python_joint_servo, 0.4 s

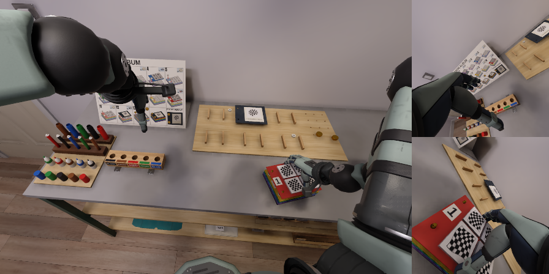R joints 131 28 -45 130 -51 25 -59, 362 -390 863, 2 0 -100, 100 2 2, 81, tips 13 -21 97, 18 95 101, 3 97 101, -12 109 92. L joints 158 13 53 110 53 -19 3, 476 60 1153, 0 0 -100, -100 0 0, 81, tips 13 10 103, 18 -89 104, 3 -89 105, -11 -90 102. Torso joints 729. Base. Camera 129 -17 1457, 62 -13 -77, -21 -98 0
right.servo_j([2.282, 0.486, -0.791, 2.274, -0.889, 0.440, -1.025])
right.gripper.move(0.081)
right.move_thumb(0.013, -0.021, 0.097)
right.move_index(0.018, 0.095, 0.101)
right.move_middle(0.003, 0.097, 0.101)
right.move_ring(-0.012, 0.109, 0.092)
left.servo_j([2.754, 0.225, 0.927, 1.912, 0.928, -0.334, 0.053])
left.gripper.move(0.081)
left.move_thumb(0.013, 0.010, 0.103)
left.move_index(0.018, -0.089, 0.104)
left.move_middle(0.003, -0.089, 0.105)
left.move_ring(-0.011, -0.090, 0.102)
torso.move(0.729)
base.move(0.000, 0.000, 0.000)

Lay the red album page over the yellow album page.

right.servo_j([2.269, 0.496, -0.779, 2.269, -0.889, 0.451, -1.030])
right.move_thumb(0.013, -0.014, 0.100)
right.move_index(0.018, 0.090, 0.103)
right.move_middle(0.003, 0.093, 0.102)
